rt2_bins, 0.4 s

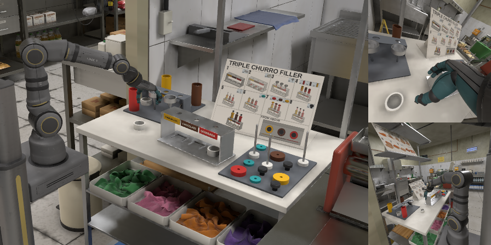R 418 -192 143, 23 20 -95, 66 -75 0, 60, tips 12 3 105, 18 76 105, 3 76 105. Base. Camera -1011 -1387 890, 74 53 -41, 59 -81 3

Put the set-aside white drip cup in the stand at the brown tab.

0 134 153 76 128 127 158 64 128 128 128 128 128 128 128 128 128 128 128 128
